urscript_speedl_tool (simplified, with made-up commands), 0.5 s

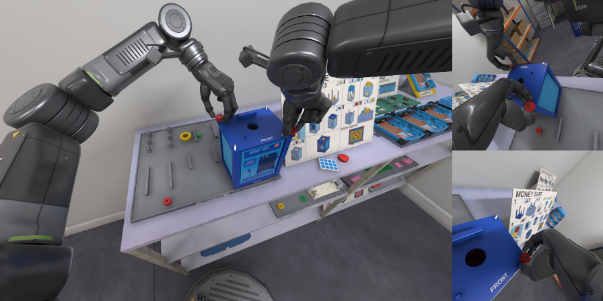R 161 251 309, 2 100 0, 73 -2 68, 22, tips 14 28 124, 23 65 125, 6 65 125, -10 41 56, -22 42 51. L -29 255 380, 1 100 0, -90 1 44, 26, tips 15 -27 124, 24 -67 125, 6 -67 125, -10 -40 61, -21 -40 54. Base. Head 12 38. Camera 472, -2 73 68, 100 3 0

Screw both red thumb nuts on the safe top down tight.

right: speedl(in_tool([-0.001, -0.001, 0.000, 0.00, 0.00, -1.88]), a=5)
right: rq_move(197)
right: set_thumb([0.000, 0.000, 0.000])
right: set_index([0.000, 0.000, 0.000])
right: set_middle([0.000, 0.000, 0.000])
right: set_ring([0.000, 0.000, 0.000])
right: set_little([0.000, 0.000, 0.000])
left: speedl(in_tool([0.000, -0.001, 0.000, 0.00, -0.01, -1.87]), a=5)
left: rq_move(187)
left: set_thumb([0.001, 0.001, 0.002])
left: set_index([0.000, 0.000, 0.000])
left: set_middle([0.000, 0.000, 0.000])
left: set_ring([0.000, 0.001, 0.005])
left: set_little([-0.001, 0.000, 0.005])
set_base([0.000, 0.000, 0.000])
set_head([0.00, 0.00])
